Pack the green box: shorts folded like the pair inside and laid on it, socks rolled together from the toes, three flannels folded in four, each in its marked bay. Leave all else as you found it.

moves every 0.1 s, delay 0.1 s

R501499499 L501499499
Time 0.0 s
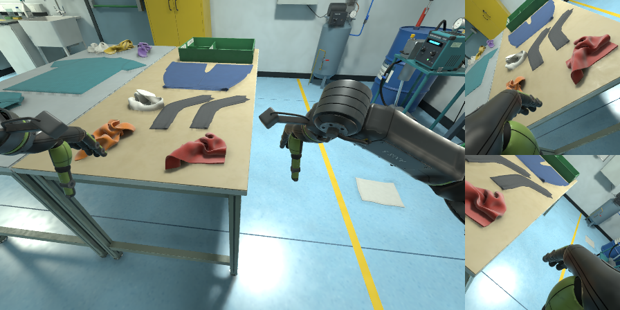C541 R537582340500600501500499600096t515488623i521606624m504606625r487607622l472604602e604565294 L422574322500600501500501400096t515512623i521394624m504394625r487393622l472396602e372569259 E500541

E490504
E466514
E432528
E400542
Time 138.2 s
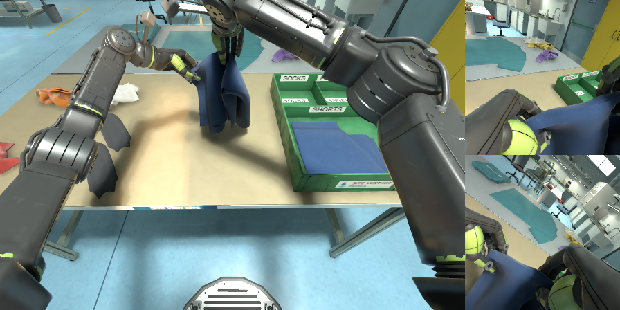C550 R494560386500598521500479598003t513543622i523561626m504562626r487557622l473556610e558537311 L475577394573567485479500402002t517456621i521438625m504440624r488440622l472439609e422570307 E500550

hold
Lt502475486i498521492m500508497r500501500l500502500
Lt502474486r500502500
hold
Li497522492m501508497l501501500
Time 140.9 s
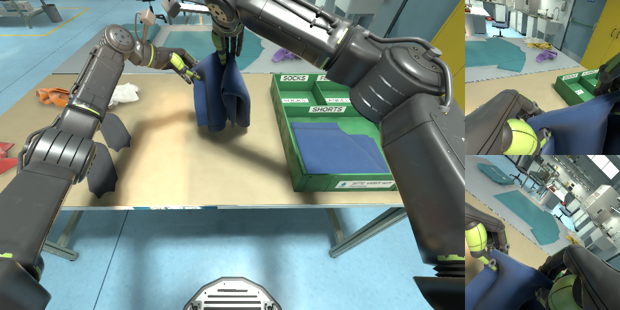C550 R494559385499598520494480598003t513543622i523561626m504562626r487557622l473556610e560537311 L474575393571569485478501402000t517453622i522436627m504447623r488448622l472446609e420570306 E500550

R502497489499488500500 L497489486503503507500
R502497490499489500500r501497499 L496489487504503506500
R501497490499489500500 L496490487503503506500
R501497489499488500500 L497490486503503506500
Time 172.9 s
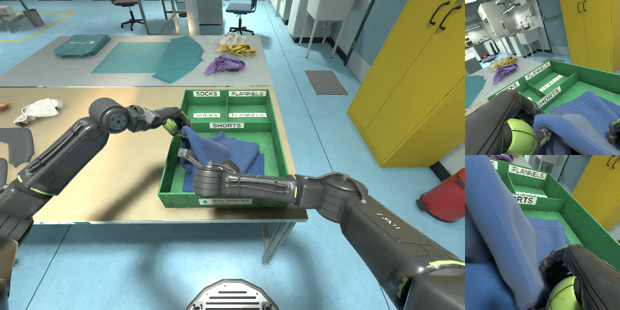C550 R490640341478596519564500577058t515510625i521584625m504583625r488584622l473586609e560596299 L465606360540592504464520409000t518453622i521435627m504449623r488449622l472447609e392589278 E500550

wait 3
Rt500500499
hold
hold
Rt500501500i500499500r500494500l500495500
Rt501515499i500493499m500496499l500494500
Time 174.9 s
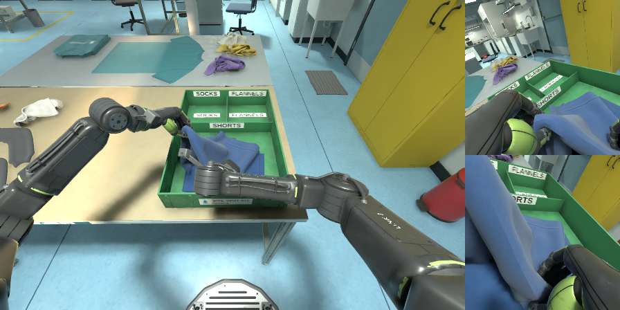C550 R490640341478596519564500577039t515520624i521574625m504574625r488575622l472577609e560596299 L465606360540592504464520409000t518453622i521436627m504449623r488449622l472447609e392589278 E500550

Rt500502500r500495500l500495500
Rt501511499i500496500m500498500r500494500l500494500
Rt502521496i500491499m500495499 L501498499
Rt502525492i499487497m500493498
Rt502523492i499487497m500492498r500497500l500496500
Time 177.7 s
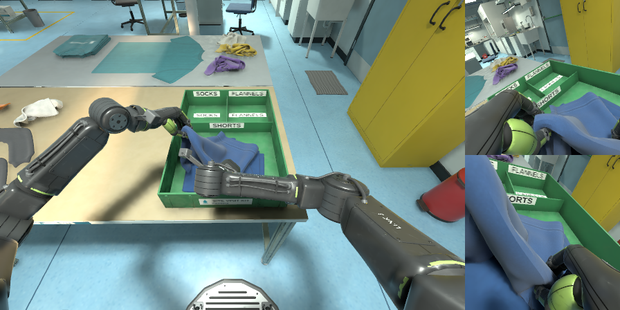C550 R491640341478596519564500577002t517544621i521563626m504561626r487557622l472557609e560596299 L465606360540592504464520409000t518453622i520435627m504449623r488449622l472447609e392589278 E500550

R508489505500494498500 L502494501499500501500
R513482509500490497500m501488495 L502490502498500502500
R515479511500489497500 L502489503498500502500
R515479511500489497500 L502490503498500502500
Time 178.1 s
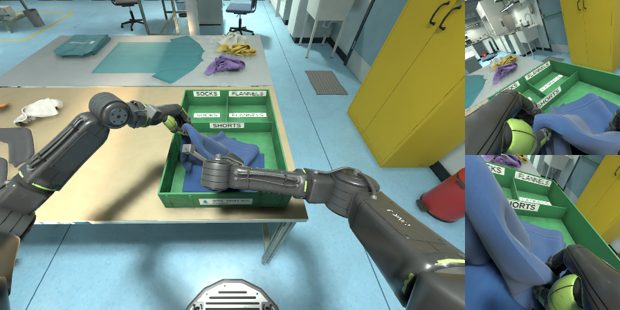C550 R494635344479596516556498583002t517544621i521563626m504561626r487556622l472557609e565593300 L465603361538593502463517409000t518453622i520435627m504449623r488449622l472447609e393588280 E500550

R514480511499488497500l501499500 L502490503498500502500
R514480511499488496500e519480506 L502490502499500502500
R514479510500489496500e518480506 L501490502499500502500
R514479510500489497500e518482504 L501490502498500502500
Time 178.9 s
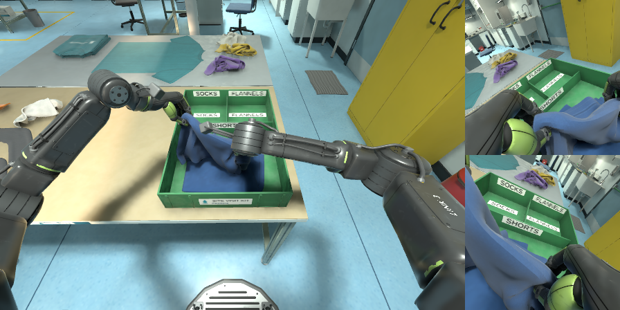C550 R505618354485598509525495597002t518545621i521563626m504560626r487555621l473556609e580579304 L465596364532595498463511408000t518453622i520436627m504449623r488449622l472447609e396583286 E500550

R505475509502492498500 L501486504502499501500
R505475509502492498500 L501487504502499501500
R505476509502492498500i499476491e505482503 L501487504501498501500
R505476509502492498500 L501487503501498501500
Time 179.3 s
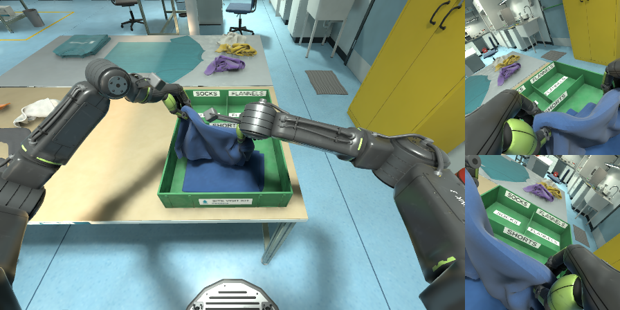C550 R507608358487599510512491599002t518545621i520563626m504560625r487555621l473556609e584573304 L466591366531595501464512408000t518453622i520436627m504449623r488449622l472447609e397581289 E500550

R505475509502492498500t502527485m500489495r500499500 L501486503502499501500
R505475509502492498500 L501487504502499501500
R505475509502492498500m501489495r500499500l500499500 L501487504502499502500
R505476509502492498500 L502487503
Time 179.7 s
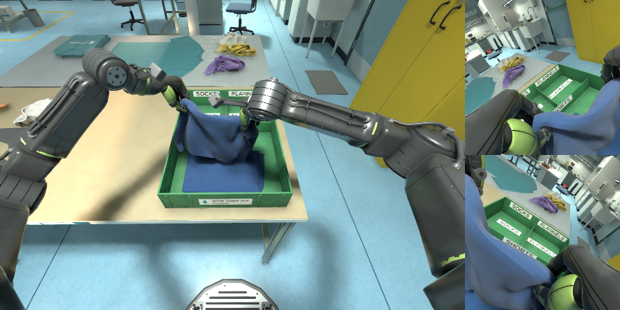C550 R509598362490599512500488599001t518545621i516563626m503559625r487554621l473556609e586566305 L466587368530595503466514407000t518453622i520436627m504449623r488449622l472447609e398579291 E500550

R505476509502492498500 L502486503501498501500
R505475509502492497500 L501487504502498501500
R505475509503492498500 L501487504502499501500
R505475509503492498500 L501487503502499501500
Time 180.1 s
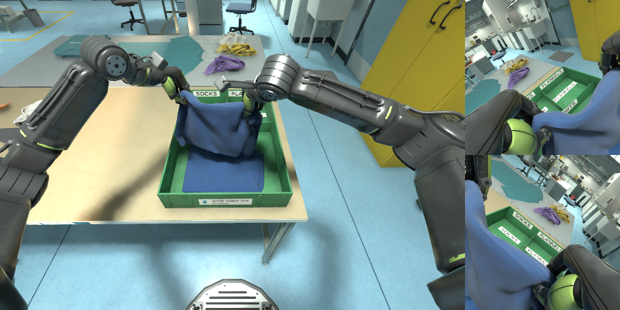C550 R511588367492599513487486598001t518545621i517563626m504559625r487554621l473555609e588561305 L466581370528596506467515407000t518453622i520436627m504449623r488449622l472447609e400576293 E500550

R505475509502492498500e503485500 L501486503502498501500
R506475509502492498500 L501487504
R506475509502492498500 L501487504501499502500
R504479507502493498500 L501489502501499502500
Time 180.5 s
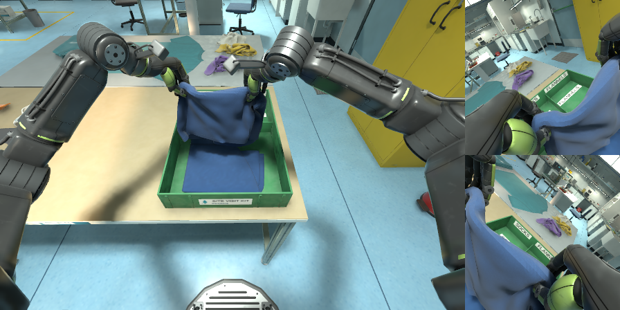C550 R514579371494599516475483595001t519545621i516563626m504559625r487554621l473555609e589555305 L466576372526596508469517406000t518453622i521436627m504449623r488449622l472447609e401573295 E500550

R502487503
L500497499
hold
hold
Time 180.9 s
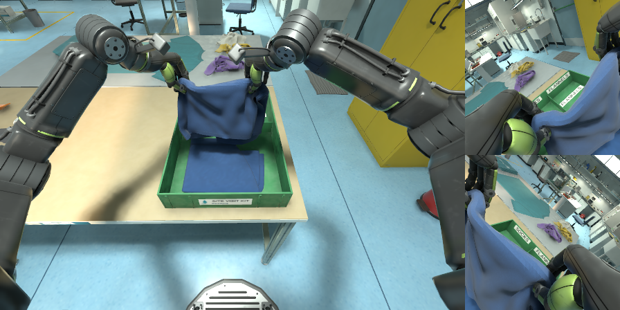C550 R514574373495598517470483594001t519545621i516563626m504559625r487554621l473555609e589552305 L466574373525596509469517406000t518453622i521436627m504449623r488449622l472447609e402572297 E500550

hold
hold
hold
hold
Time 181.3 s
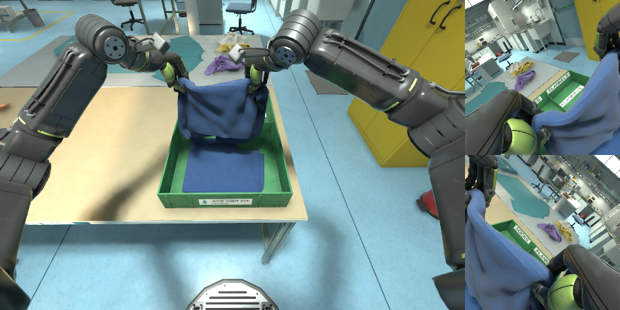C550 R514575373495598517470483594001t519545621i516563626m504559625r487554621l473555609e589552305 L466574373525596509469517406000t518453622i521436627m504449623r488449622l472447609e402572297 E500550

hold
hold
hold
hold
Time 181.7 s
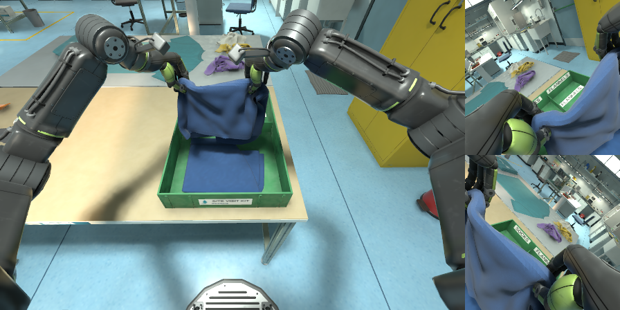C550 R514575373495598517470483594001t519545621i516563626m504559625r487554621l473555609e589552305 L466574373525596509469517406000t518453622i521436627m504449623r488449622l472447609e402572297 E500550

hold
hold
hold
hold
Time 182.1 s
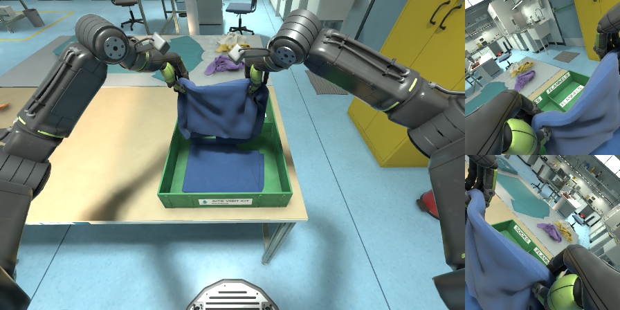C550 R514575373495598517470483594001t519545621i516563626m504559625r487554621l473555609e589552305 L466574373525596509469517406000t518453622i521436627m504449623r488449622l472447609e402572297 E500550

hold
hold
hold
R501498501500499500500 L501499501
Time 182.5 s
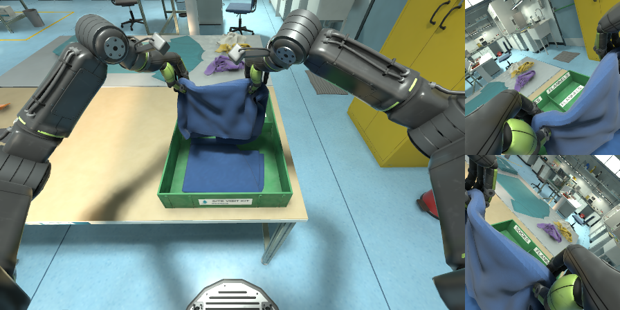C550 R514575373495598517470483594001t519545621i516563626m504559625r487554621l473555609e589552305 L466574373525596509469517406000t518453622i521436627m504449623r488449622l472447609e402572297 E500550

R502499510500498500500 L501500510501502500500
R503500519501497501500 L501501519502504501500
R504501524501496501500 L501501524502505501500
R504500525501496501500 L502501525501505501500
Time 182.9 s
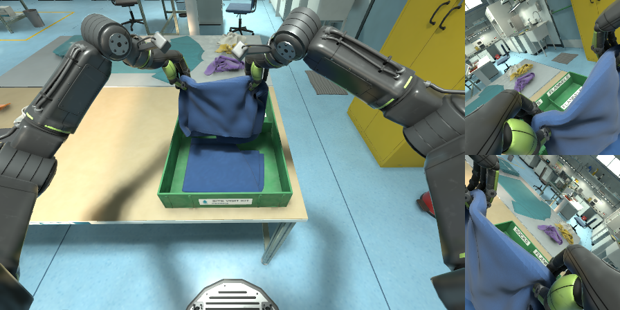C550 R515575379494598517467482593001t519545621i516563626m504559625r487554621l473555609e588553306 L466575379525596510466518408000t518453622i521436627m504449623r488449622l472447609e404571299 E500550

R504500525501496501500 L501500525502505501500
R504500524502497500500 L501500524502505501500
R504500524502497500500 L501500523502505502500
R504499524501496501500 L501500523502505502500
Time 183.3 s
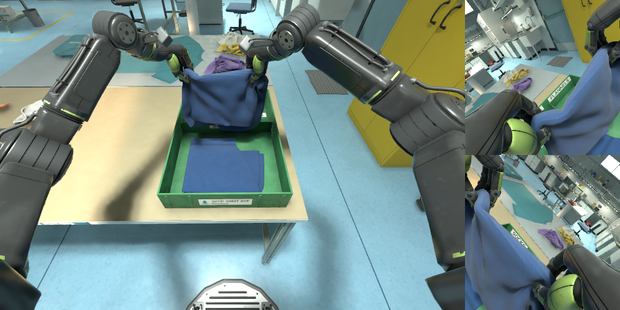C550 R516576390493598517461481590001t519545621i516563626m504558625r487554621l473555609e583553307 L467576390524597509458519411000t518453622i520435627m504449623r488449622l472447609e411568303 E500550

R504499524501496501500 L501500524502505501500
R504499524502496501500 L501500525502505501500
R504500524502497501500 L501501524502505501500
R504501523501497500500 L501502521502504501500
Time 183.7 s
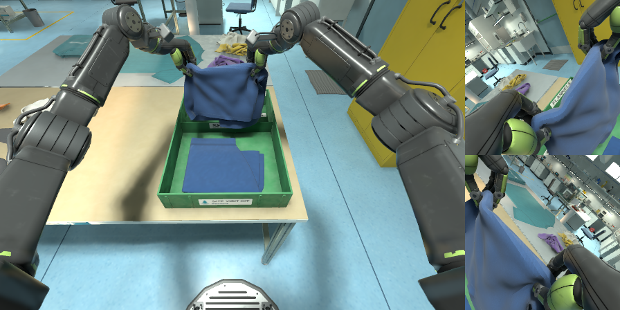C550 R518577401491598518456480588000t520545621i516563626m504558625r487554621l473555609e576553310 L467576402523597509451520415000t518453622i520435627m504449623r488449622l472447609e422562308 E500550

R503509514501498500500 L501510513501502501500
R501518503e495507500 L500519503
R501523499 L499523499
R501522499 L499523498
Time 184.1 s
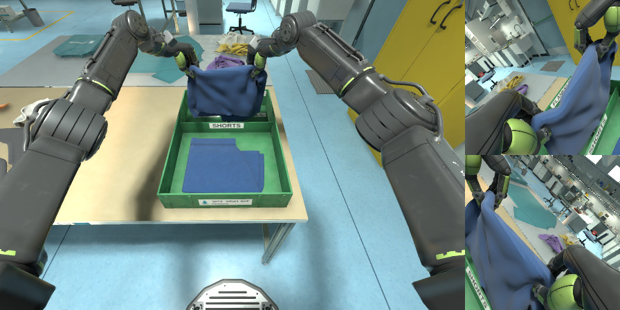C550 R518583407491598518454480586000t520545621i516563626m504558625r487554621l473555609e569553311 L468583407523597509448520417000t518453622i520435627m504449623r488449622l472447609e430558311 E500550

R501523499 L500523498501500500500
R500523499 L500524498
R500523499 L500523499
R501522497 L500522497
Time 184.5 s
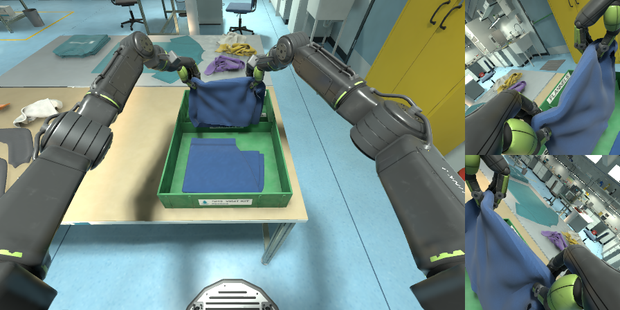C550 R518593408491598518454480586000t520545621i516563626m504558625r487554621l473555609e569559311 L467593408523597510448521417000t518453622i520435627m504449623r488449622l472447609e430564310 E500550

R501516490 L500516490
R501511482 L500511482
R500508478 L500508478e478519489
R500508478e518508493 L500507477
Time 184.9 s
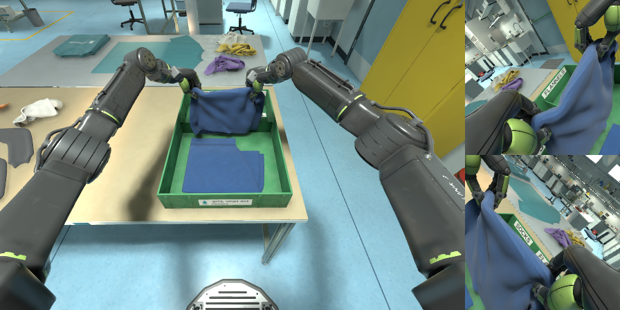C550 R518600404491598518454479586000t520545621i516563626m504558625r487554621l473555609e573564309 L467600405523597510448521417000t518453622i520435627m504449623r488449622l472447609e426572307 E500550

R501508479e516504495 L500508478
R501508481e514505494 L500508480
R501504487 L500504487
hold
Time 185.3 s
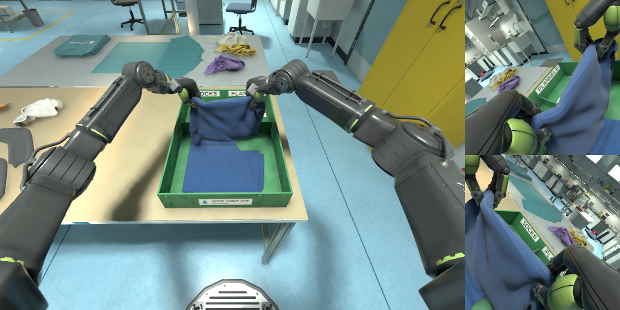C550 R518604396491598519454479586000t520545621i516563626m504558625r487554621l473555609e582567306 L467604396523597511448521417000t518453622i520435627m504449623r488449622l472447609e417579302 E500550

hold
hold
hold
hold
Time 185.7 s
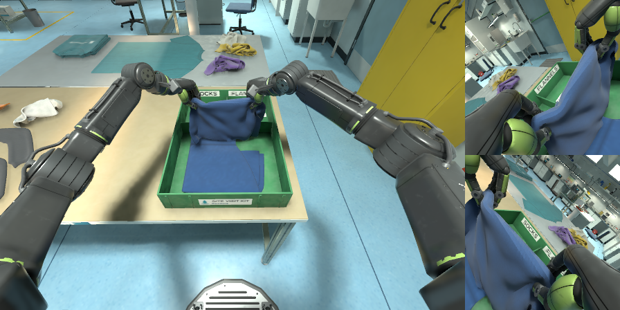C550 R519604395491598518454479586000t520545621i516563626m504558625r487554621l473555609e582567306 L467604395523597510448521417000t519453622i520435627m504449623r488449622l472447609e416579301 E500550

R500498498
hold
hold
hold
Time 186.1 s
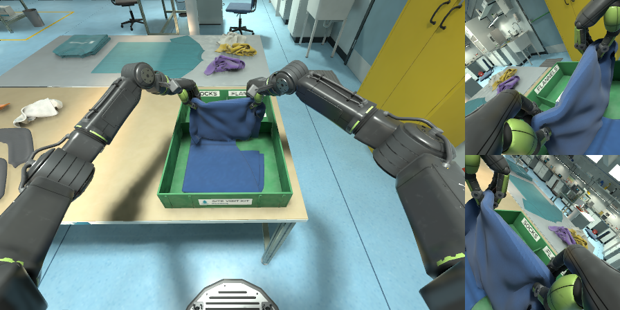C550 R518604395491598518454479586000t520545621i516563626m504558625r487554621l473555609e582567306 L467604395523597510448521417000t518453622i520435627m504449623r488449622l472447609e416579302 E500550

hold
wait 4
R500498500 L500499500
R500498507 L500499507
R500498515 L500498515
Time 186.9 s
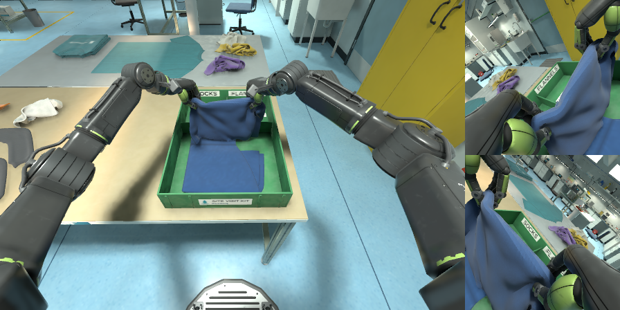C550 R518604396491598518454479586000t520545621i516563626m504558625r487554621l473555609e582567306 L467604396523597510448521417000t519453622i520435627m504449623r488449622l472447609e416579302 E500550

R501498519 L500499519
R501499517 L500500517
R501505508 L501506507
R501512497 L500512496
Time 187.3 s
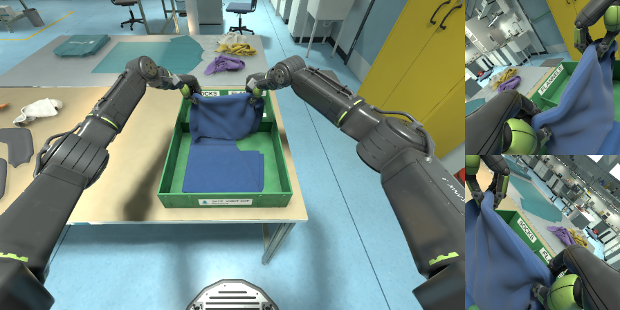C550 R518605404491598518454480586000t520545621i516563626m504558625r487554621l473555609e575566308 L467605404523597510448521417000t519453622i520435627m504449623r488449622l472447609e424574306 E500550

R500516492 L499515491
R500515491 L499514490
R501511486501500500500 L500511487501500500500
R501506481503500500500 L500507482502500500500
